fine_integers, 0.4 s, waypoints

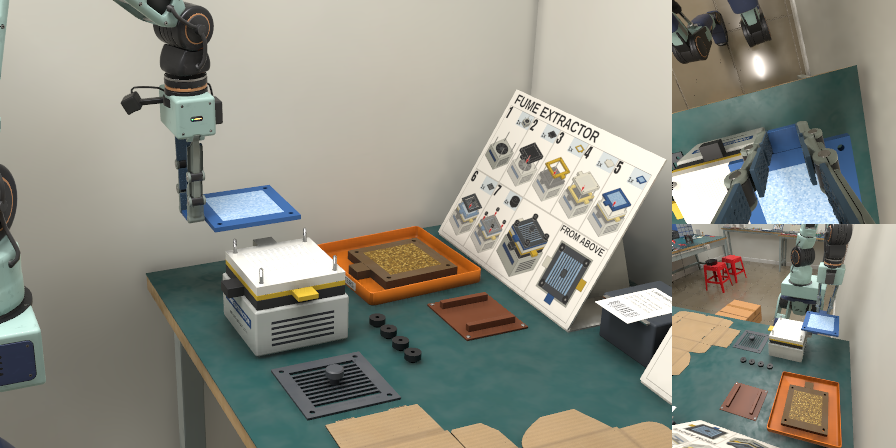R 377 176 180, 0 1 -100, -1 100 1, 31. Base. Camera -48 -1366 806, 37 85 -38, 92 -39 1
37652,17598,17997,-226,31365,230,3068,0,0,0

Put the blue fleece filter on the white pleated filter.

39395,7845,18098,-216,31376,104,2004,-9,-11,1
